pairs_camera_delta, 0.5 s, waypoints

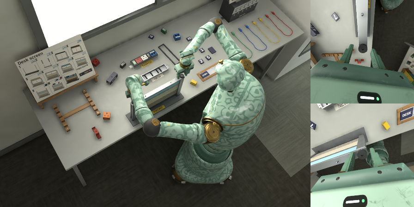R 170 -178 1963, -7 46 89, 89 -37 26, 46. L -129 -18 1840, -7 45 89, 32 85 -41, 52. Base. Camera 2642, 8 -46 -88

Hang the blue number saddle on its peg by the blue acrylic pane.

R: position x=+0 y=-1 z=-1 rotation rx=+4.5 ry=-28.9 rz=-56.3 grip=-1 | L: position x=-11 y=-25 z=-24 rotation rx=+9.9 ry=+1.0 rz=-14.1 | base forward=+0 left=-1 turn_left=+0.0
